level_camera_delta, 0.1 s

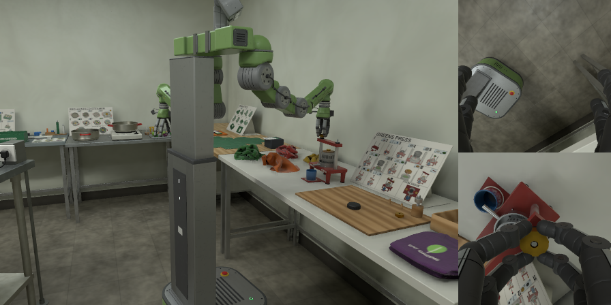R 517 295 1828, -1 100 -1, 50 1 86, 4, tips 19 -10 146, 18 10 146, -18 10 146, -18 -9 146. L -392 329 2039, 0 100 0, 36 0 93, 126, tips 18 74 147, 18 -74 147, -18 -74 147, -18 74 147. Base. Camera 530, 0 22 98, 100 -1 0

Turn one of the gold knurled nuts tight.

R500500501500558499496t499504499i500494498m500493498r500506498 L499500500 B500500500
